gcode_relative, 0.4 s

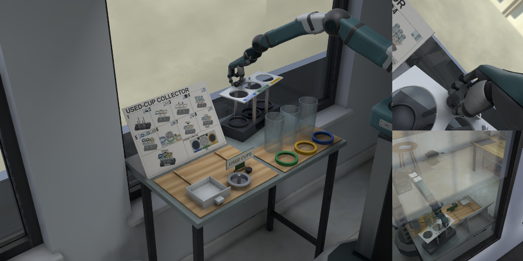R 135 -744 226, 0 0 -100, 8 -100 0, 2, tips 2 34 124, 28 58 125, 7 45 70. Base. Camera 1557 540 1077, -58 -64 -50, -73 68 -3

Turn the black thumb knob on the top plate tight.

G91 G1 X0.0 Y0.0 Z0.0 A0.0 B0.0 C0.0 S0.0
M100 (thumb) 2.9 1.0 -2.2
M100 (index) -2.3 0.7 -1.0
